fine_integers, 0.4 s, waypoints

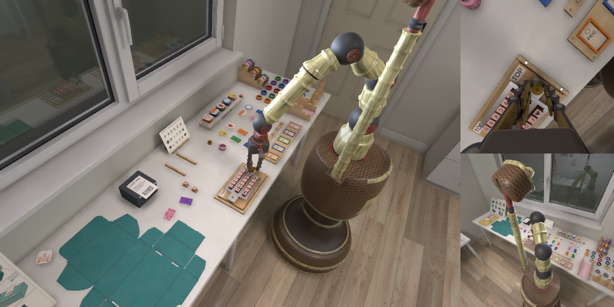R 272 412 54, 0 -1 -100, -52 -85 0, 29. Base. Camera -306 1141 1085, 50 -48 -72, -64 -77 7
27198,41206,5363,30174,-8537,42,2911,0,0,0

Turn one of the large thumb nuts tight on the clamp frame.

27228,41185,5313,30866,5254,-52,2914,-3,-9,-1
